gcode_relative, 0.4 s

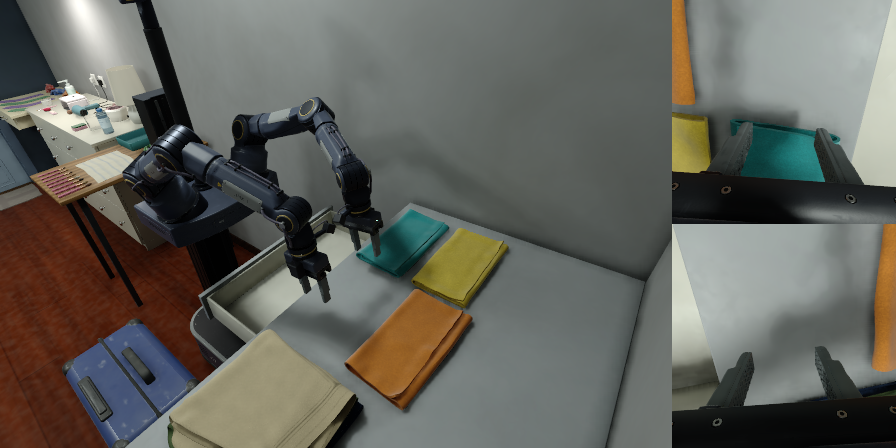R 681 -145 937, 17 0 -99, 98 -3 17, 60. L 686 65 937, 17 0 -98, -98 3 -17, 61. Base. Camera 1169 -575 1600, -55 60 -58, 77 64 -8

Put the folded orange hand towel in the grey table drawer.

T1 G91 G1 X-1.4 Y0.8 Z1.0
T2 G91 G1 X-1.5 Y0.9 Z0.8
M100 (base) 22.1 -5.7 -0.1
